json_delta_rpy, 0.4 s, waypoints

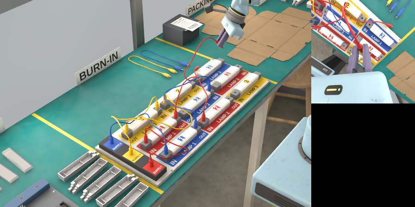R 531 -145 987, 31 36 -88, 76 -65 0, 10. Base. Camera -181 1002 1750, 53 -59 -61, -77 -64 -4

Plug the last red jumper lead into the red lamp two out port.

{"arm": {"position": {"x": -60.9, "y": 41.1, "z": 28.2}, "rotation": {"roll": 17.6, "pitch": -14.7, "yaw": 3.4}, "grip": 0.08}}
